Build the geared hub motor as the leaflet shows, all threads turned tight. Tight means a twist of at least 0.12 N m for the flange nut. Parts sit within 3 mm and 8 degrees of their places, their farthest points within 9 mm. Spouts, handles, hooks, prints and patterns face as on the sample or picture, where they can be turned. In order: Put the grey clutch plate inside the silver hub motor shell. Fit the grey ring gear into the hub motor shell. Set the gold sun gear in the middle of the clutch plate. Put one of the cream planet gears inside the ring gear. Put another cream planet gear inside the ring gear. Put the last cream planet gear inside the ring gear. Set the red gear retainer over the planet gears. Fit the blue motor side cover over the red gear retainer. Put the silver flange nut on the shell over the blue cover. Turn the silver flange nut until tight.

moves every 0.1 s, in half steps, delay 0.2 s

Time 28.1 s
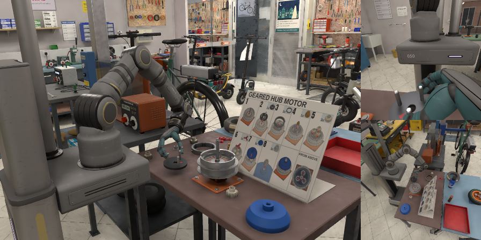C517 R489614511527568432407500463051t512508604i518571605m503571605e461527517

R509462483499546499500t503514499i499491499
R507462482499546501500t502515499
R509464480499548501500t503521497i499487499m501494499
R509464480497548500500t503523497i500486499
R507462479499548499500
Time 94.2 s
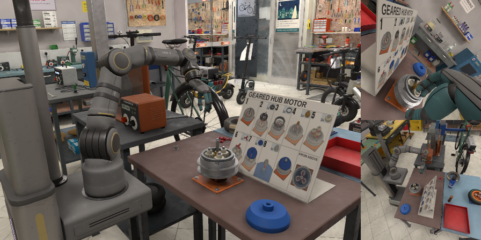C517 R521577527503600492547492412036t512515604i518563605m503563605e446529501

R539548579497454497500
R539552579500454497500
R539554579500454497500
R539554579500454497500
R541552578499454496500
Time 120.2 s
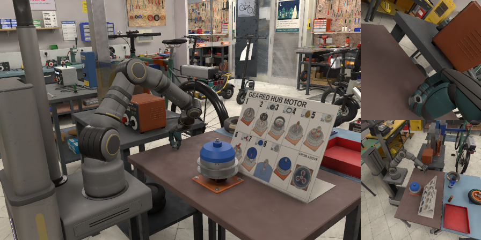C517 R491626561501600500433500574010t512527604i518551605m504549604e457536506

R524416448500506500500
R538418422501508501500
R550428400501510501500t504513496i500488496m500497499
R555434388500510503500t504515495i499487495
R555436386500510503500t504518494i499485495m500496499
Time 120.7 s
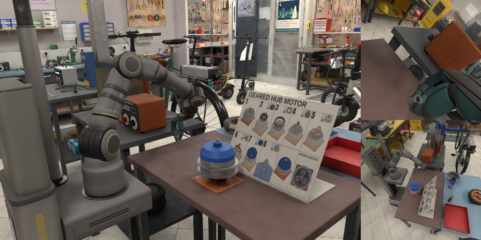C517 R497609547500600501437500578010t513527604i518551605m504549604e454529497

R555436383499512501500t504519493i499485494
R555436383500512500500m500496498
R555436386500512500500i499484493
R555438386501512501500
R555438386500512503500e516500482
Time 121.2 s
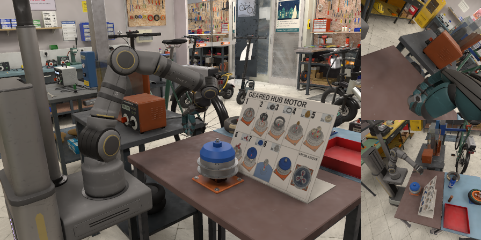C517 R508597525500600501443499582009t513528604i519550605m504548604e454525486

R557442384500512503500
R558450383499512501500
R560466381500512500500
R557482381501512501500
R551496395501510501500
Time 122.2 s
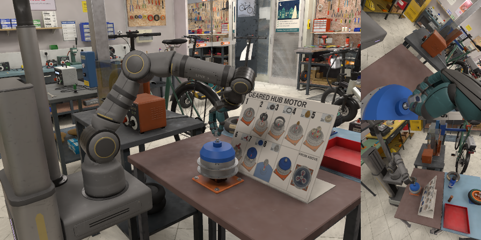C517 R528586485498600503455497589009t513528604i520550605m503548604e468530480

hold
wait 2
Rt506518493m500497498
R500500503
hold
hold
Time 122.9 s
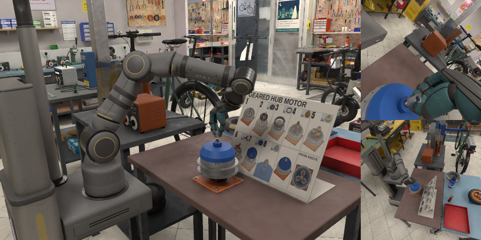C517 R528586484499600503455497589008t514528604i520550605m503547604e468530480

hold
Ri497483493m500499500
hold
R500502500499500501500
R501506501499500504500
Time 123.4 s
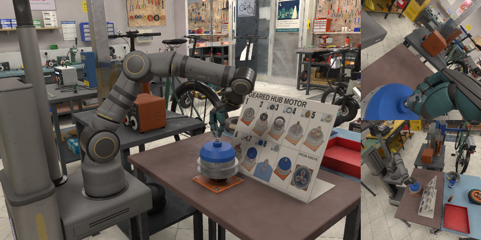C517 R528586485499600503455497589008t514528604i518551606m503547604e468530480

R503510503
R503512503
R501514501t502518493
R500514500501500501500
R500512500
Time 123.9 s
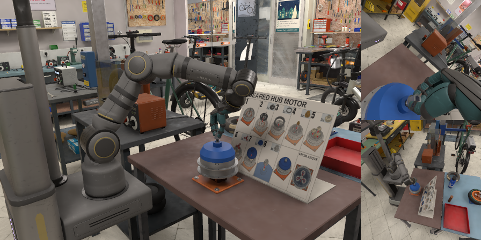C517 R528588485497600502455497589008t515528604i518551606m503547604e469530480

hold
hold
hold
R499502499497500497500
R499502499496504493500
R499502499494524494500
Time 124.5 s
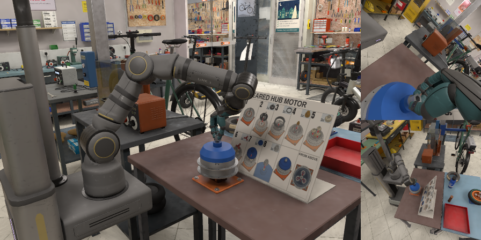C517 R528589485497600502455496589008t514528604i518551606m503547604e470531480

R499502499496548496500e459476499
R499502499497584500500
R499502499499612499500
R499502499500632500500
R499502499499638501500
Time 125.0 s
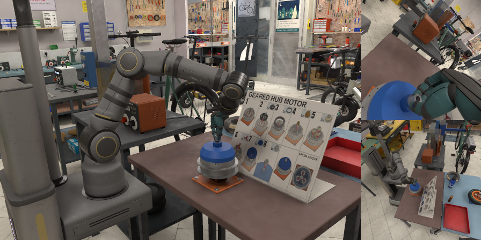C517 R528589485500600500494500600008t513528604i518551606m503547604e459525479

R499504499499638501500
R500504500499634501500
R500502500500626497500t503517493i499484493m501498499
R500502500500618497500
R501500501499610496500
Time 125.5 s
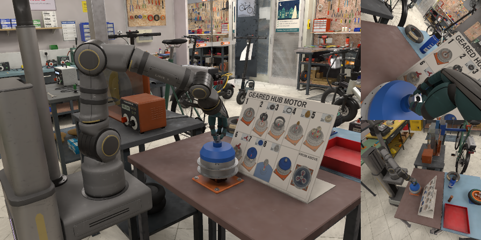C517 R528590485498600500579502561008t513528604i518551606m503548604e435519459

R501500501499608499500i498482492
R503500500499608499500
R503502500499616499500
R503500500499626499500
R503500500499634499500t506517494
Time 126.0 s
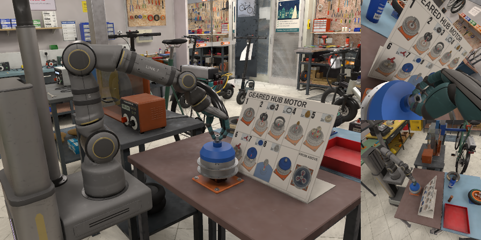C517 R527590485499600500599501486008t511528603i522550605m504548604e430519464

R503500500499638499500
R504498499499640499500
R503498500497642500500t507519493
R503500500497642500500
R503500500497640500500
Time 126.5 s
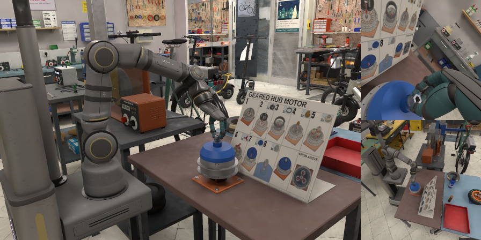C517 R527590485500600501543501410008t511527604i521548604m504548604e447520473

R503500500497640500500
R504498499499640501500t509520492
R504498499499624501500
R504498499499602501500
R503498497499566501500
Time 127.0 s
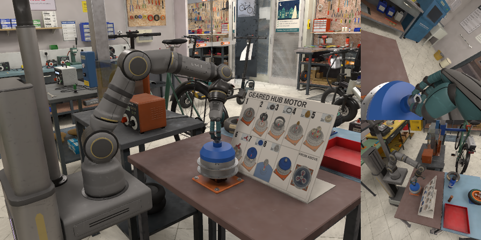C517 R527590485500600501447501415008t511527604i521548605m504548604e467529480

hold
R503498497500514500500t510519493i495483493
hold
hold
Rt507517493i498484493
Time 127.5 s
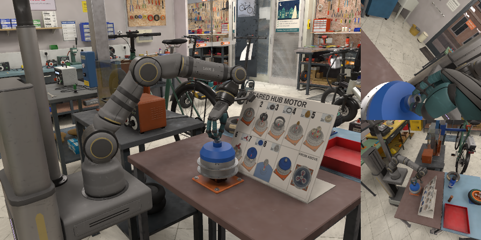C517 R527590485500600500425500434009t514528604i518550605m504548604e472532481

Rt502508498i500492498m500499500
Rt498500500i501500500m500501500
R504500496500496500500t498499500i501500500m500502500
R503500497500476500500t499498499i501501499m500503500
R503500497500452500500t500498499i501501499m500503500e479484493
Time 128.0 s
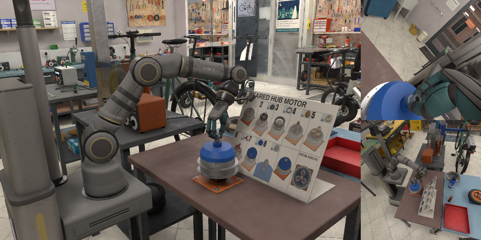C517 R527590485500600500425500434012t514526604i518552606m504548604e472532481

R501500499500416500500t500496500i501504500m500504500
R501498499500388500500t500494501i500508500m500509501
R501498499500370500500t499496501i499506500m500510501
R500498500500362500500i499503500m500507501
R500498500500362500500m500502500
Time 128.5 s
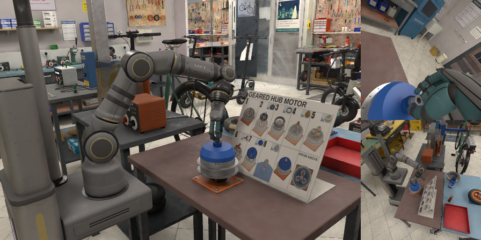C517 R528590485500600500475500403025t513520604i519559605m504557605e462526478

R499498501500362500500m500499500
R500500500501362501500
R500500500501362501500
R500500500501360501500
R500500500500362500500
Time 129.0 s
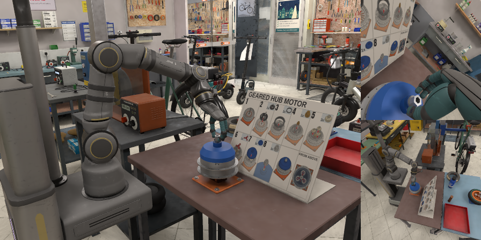C517 R528590485499600501569501427027t513520605i518559606m504559605e440519470

R501498501501368499500e446502457
R503498500500376497500e476504442
R503498500501382499500
R503500500501386499500
R504502499501390499500e538508451
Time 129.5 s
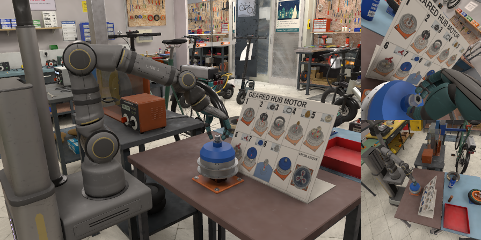C517 R527590485499600500599501513027t513520605i518559606m504559605e430519460

R504500499501400499500
R501502499500410500500
R501502499500418500500e552500513
R503498500501422499500e554502506
R503496500501426499500e557514466
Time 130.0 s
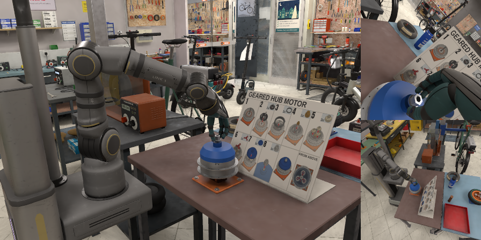C517 R527590485499600500567501575026t513520605i518559606m504559605e439520455

R501498499501428499500
R501502499500428500500
R501504499500416500500
R503502500499394501500
R501502499500376500500e619576455
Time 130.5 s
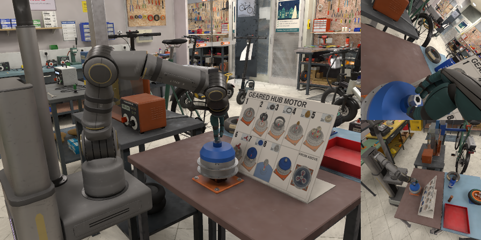C517 R528589485500600501518499598026t513520605i518559606m504559605e451526443

R503502500500366500500
R501502501500362500500
R501502501500362500500e605564543
R501500501499376501500
R500498503499398501500
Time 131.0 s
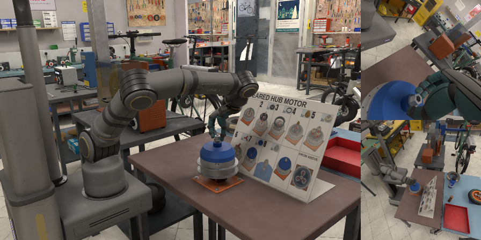C517 R528590485500600501423499564026t513520605i518559606m504559605e476542440

R499496501500432500500
R499498501500464500500
hold
hold
hold
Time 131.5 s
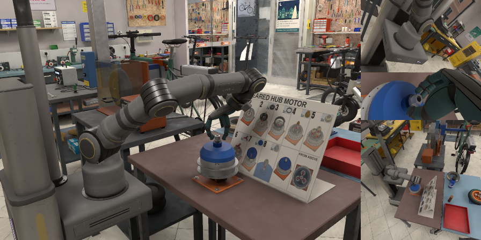C517 R528590485499600501405499530026t513520605i518559606m504559605e484547447

R500500500t500504500i500496500m500497500
R500502500t500505500i500494500m500492500
Rt500505500i500494500
R500502500t500505500i500494500
Rt500504500i500498500m500496500
R500500500499504499500t500501500i500498500m500499500
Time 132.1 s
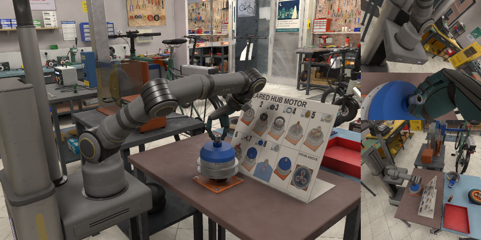C517 R528590485499600500405499530014t513525605i518553606m504552605e484547447

R501500499499522499500t501507498i499494498m500498499
R501502499499546499500e476482482
R501502499500580500500t501508498i500493498m500496499
R500502500500608500500t501508498i500493498m500495498
R500500500500628500500t501509497e411440462
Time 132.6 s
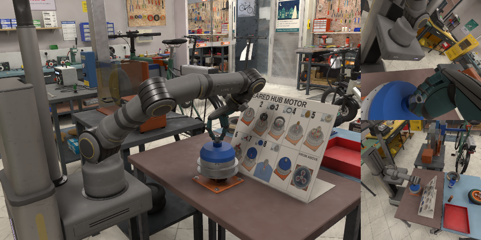C517 R528590485500600500413500549012t513527604i518551605m503552605e480544444

R501500499500634500500t501510497i499493498m500495498
R501500499500636500500t501512496i499492497e383420504
R500500500500636500500
R501500501500628500500t502513496i499491497m501494498
R501498501500620500500t502514496i499490497e391430603
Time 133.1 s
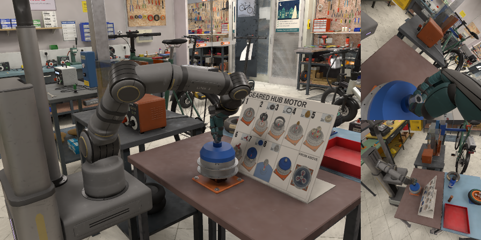C517 R528590485500600500489500599011t512527604i518551605m503551605e459530440

R501498499500602500500t502515495e409446624
R501502499499584501500t502517494i500489496m500493497
R501506499500566503500
R501504499500556503500t502519493i499488495
R500502497499552501500t503520493m501493497
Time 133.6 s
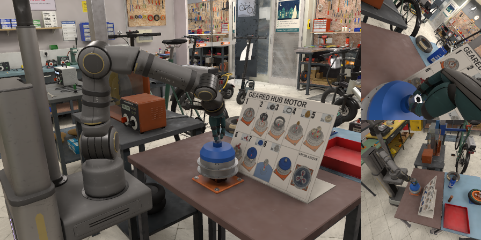C517 R528590485500600500557500582011t512527604i518550605m503550605e441520459

R501502499497558500500t503521492i499487495
R501502499497576500500t503522491m501492496
R501502499499594499500i499486495
R499500499500604500500i498487495
R500500500500608500500
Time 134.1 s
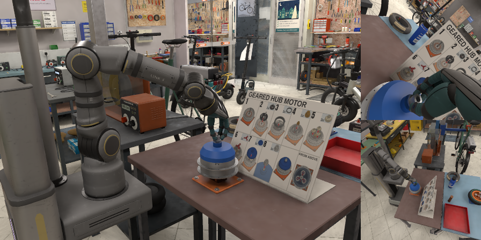C517 R528590485499600500589501545010t512527604i519550605m503550605e433520456

R501502499499612501500t503520492
R501502499497620500500i499487495
R501500499497628500500t503519493
R501500499497634500500m501492496
R503500497499636499500t502518493i499488495
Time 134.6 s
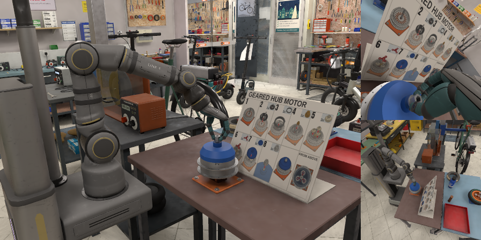C517 R527590485499600501594501465010t513527604i518550605m503551605e432519466

R503500497497636500500i499488496
R501498499497636500500
R501498499497636500500t503521492
R501498499497636500500t503522492
R501498499497636500500t503521492
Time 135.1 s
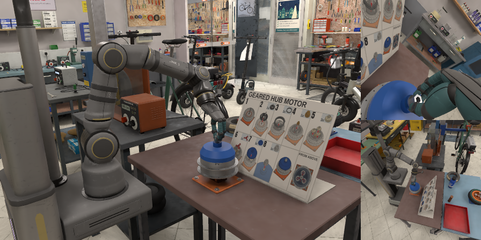C517 R528590485499600501522501403011t513526604i517549605m503550605e452522476

R501498499499636501500
R501498499500636500500t502520493
R503498500499626499500t502519493
R503498500497604500500i500490496
R503498500497574500500m501493497
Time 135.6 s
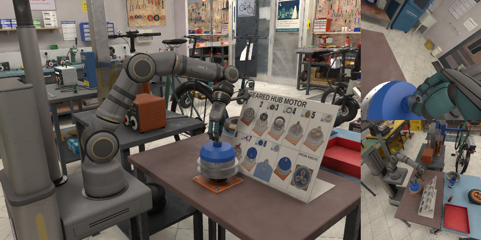C517 R527590485500600501432500427011t512527604i517550605m503550605e470532482

R501498499500542500500
Rt503520493i499489496
Rt504521492i498488496m500491496
R503498497499500499500
hold
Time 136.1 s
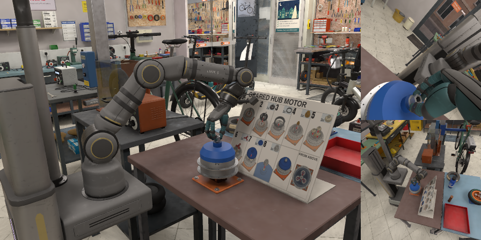C517 R527590485499600501411500454011t512527604i518550605m503550605e474535481

Rt502512496i500493498m501495498
R501496499t500501500i501499500m501500500
Rt500499500i501501500m501501500
Rt500499500i500502500m500502500
R501498499500490500500t500498500i500502500m500503500
